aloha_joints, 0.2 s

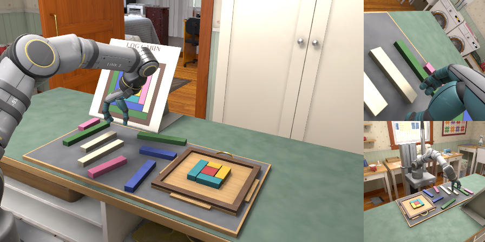R joints -23 52 -41 64 66 85 -114, 551 101 75, 7 -4 -100, -4 100 -4, 43, tips 13 12 104, 18 67 106, 3 67 105. Torso joints 486. Base. Camera -163 -468 466, 82 41 -39, 45 -89 4
[-0.400, 0.905, -0.722, 1.118, 1.158, 1.480, -1.996, 0.53, 0.013, 0.012, 0.104, 0.018, 0.067, 0.106, 0.003, 0.067, 0.105, 0.486, 0.000, 0.000, 0.000]

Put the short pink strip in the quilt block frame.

[-0.488, 0.952, -0.679, 1.017, 1.215, 1.378, -1.881, 0.54, 0.013, 0.012, 0.105, 0.018, 0.067, 0.106, 0.003, 0.068, 0.105, 0.485, 0.000, 0.000, 0.000]
